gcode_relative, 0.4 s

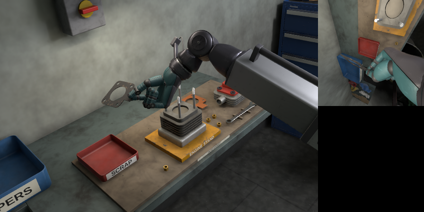R 728 380 243, 31 95 -5, 7 -8 -99, 0, tips 16 42 122, 17 52 120, 7 33 71, -8 29 64, -17 31 56. Base. Camera 30 644 658, 77 -37 -52, -49 -86 -11

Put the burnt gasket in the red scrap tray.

G91 G1 X12.6 Y69.0 Z-55.6 A-10.9 B2.1 C0.8 S0.0
